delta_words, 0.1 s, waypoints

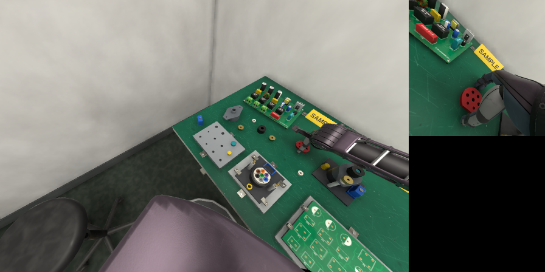R 409 493 271, 0 100 0, 76 0 65, 65, tips 12 1 104, 20 78 106, 6 78 105, -8 34 55, -18 33 50. Base. Camera 1257, 0 84 54, 100 0 0

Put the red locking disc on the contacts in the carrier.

R right 1 down 3 tipaway 0 close 2t500503500i500499499m499497500l500500500 B500500500
